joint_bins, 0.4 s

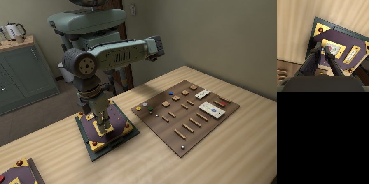R joints -16 113 78 93 -115 -100 -4, 633 -285 941, 0 0 -100, -98 -21 0, 9. Torso joints 544. Base. Camera 1003 -375 1324, -66 48 -58, 64 76 -10

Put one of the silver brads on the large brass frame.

125 125 129 134 131 131 126 0 128 128 128 128
